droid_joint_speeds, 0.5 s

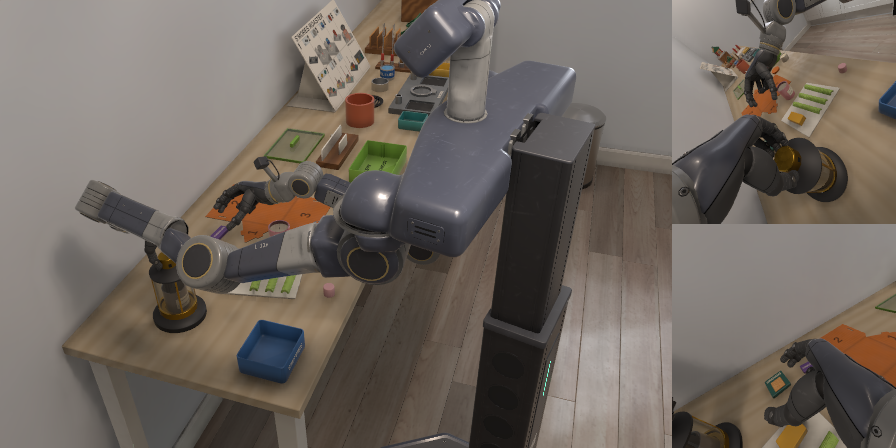R joints -16 22 4 85 -2 -47 65, 640 -45 954, 44 65 -61, 83 -56 0, 72, tips 15 3 124, 24 90 125, 7 91 126, -10 40 66, -22 39 59. L joints 15 76 -48 23 83 -92 -91, 633 163 972, 0 0 -100, 7 100 0, 36, tips 15 -20 125, 21 -72 125, 4 -70 125, -12 -70 122, -27 -71 109. Torso joints 627. Base. Camera -313 935 1882, 44 -68 -59, -85 -52 -4

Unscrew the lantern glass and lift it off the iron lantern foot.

[0.00, 0.00, 0.00, 0.00, 0.00, 0.00, 0.00, 0.25, 0.000, 0.000, 0.000, 0.000, 0.000, 0.000, 0.000, 0.000, 0.000, 0.000, 0.000, 0.000, 0.000, 0.000, 0.000, 0.01, -0.01, 0.00, 0.01, 0.00, 0.01, 0.03, 0.83, 0.009, -0.083, -0.034, -0.002, 0.040, -0.014, 0.001, 0.018, -0.009, 0.000, 0.004, 0.000, 0.000, 0.006, 0.000, 0.000, 0.000, 0.000, 0.000]
